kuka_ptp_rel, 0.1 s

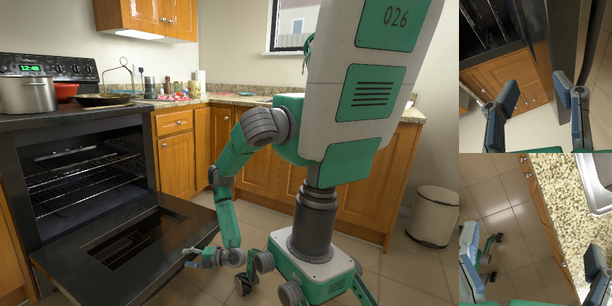R joints 161 -13 -41 96 37 -64 -47, 492 -441 1035, 34 0 -94, 0 -100 0, 116. L joints 48 3 -4 94 50 103 -56, 178 502 377, 60 77 -23, -20 -13 -97, 45. Torso joints 98. Base. Camera -601 687 1105, 86 -41 -32, -43 -90 2

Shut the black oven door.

L: PTP_REL {A1 -3.01, A2 -0.09, A3 0.04, A4 -5.82, A5 -0.07, A6 -1.77, A7 -2.25}
